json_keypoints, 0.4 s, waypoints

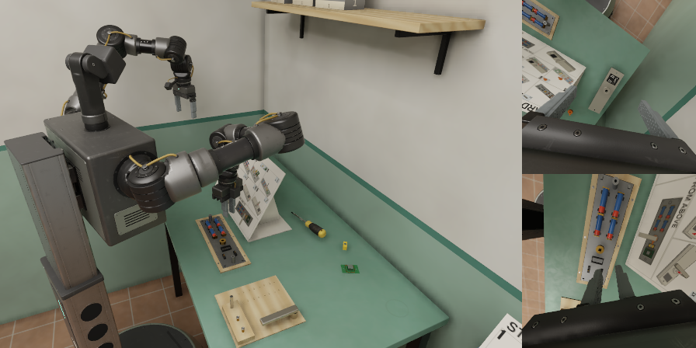R 389 -139 143, 0 0 -100, 99 16 0, 24. L 537 335 365, 0 0 -100, 0 100 0, 110. Base. Camera -253 -987 874, 60 64 -48, 73 -68 1
{"right": {"points": [389.0, -138.8, 262.8, 367.0, -142.6, 142.9, 410.0, -135.8, 142.7]}, "left": {"points": [536.6, 334.7, 484.5, 536.7, 399.7, 364.5, 536.6, 269.7, 364.5]}, "base": [0.0, 0.0, 0.000]}

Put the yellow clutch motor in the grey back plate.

{"right": {"points": [389.0, -138.4, 263.1, 367.0, -142.2, 143.2, 410.0, -135.4, 143.0]}, "left": {"points": [537.0, 335.3, 484.6, 537.0, 400.2, 364.6, 537.0, 270.2, 364.6]}, "base": [73.8, 2.9, 0.083]}
